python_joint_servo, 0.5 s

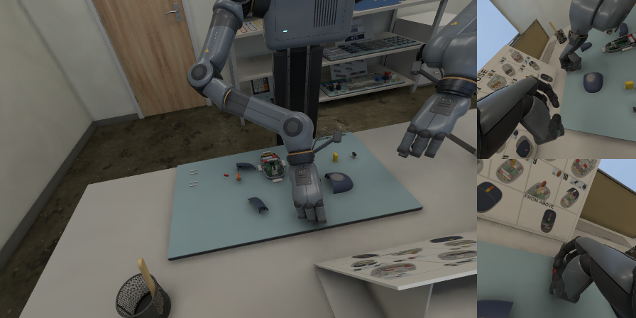R joints 39 35 -64 88 16 -57 85, 632 -61 765, 4 21 -98, 99 -17 1, 1, tips 17 33 108, 25 57 109, 6 44 75, -13 41 67. L joints 65 76 -84 117 67 -31 20, 559 159 876, 0 0 -100, -70 71 0, 4, tips 18 -32 108, 25 -61 109, 6 -43 74, -13 -40 67. Torso joints 640. Base. Camera 992 -180 1259, -77 -11 -63, -3 99 -14
right.servo_j([0.686, 0.604, -1.113, 1.534, 0.271, -0.990, 1.489])
right.gripper.move(0.001)
right.move_thumb(0.017, 0.033, 0.108)
right.move_index(0.025, 0.057, 0.109)
right.move_middle(0.006, 0.044, 0.075)
right.move_ring(-0.013, 0.041, 0.067)
left.servo_j([1.129, 1.324, -1.471, 2.047, 1.173, -0.550, 0.357])
left.gripper.move(0.004)
left.move_thumb(0.018, -0.032, 0.108)
left.move_index(0.025, -0.061, 0.109)
left.move_middle(0.006, -0.043, 0.074)
left.move_ring(-0.013, -0.040, 0.067)
torso.move(0.640)
base.move(0.000, 0.000, 0.000)

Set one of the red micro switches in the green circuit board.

right.servo_j([0.678, 0.651, -1.091, 1.623, 0.293, -1.032, 1.472])
right.gripper.move(0.000)
right.move_thumb(0.018, 0.035, 0.106)
right.move_index(0.025, 0.054, 0.108)
right.move_middle(0.006, 0.044, 0.070)
right.move_ring(-0.013, 0.041, 0.061)
left.servo_j([1.129, 1.325, -1.471, 2.048, 1.171, -0.550, 0.359])
left.move_thumb(0.017, -0.032, 0.108)
left.move_index(0.026, -0.061, 0.109)
left.move_middle(0.006, -0.043, 0.075)
left.move_ring(-0.013, -0.041, 0.067)
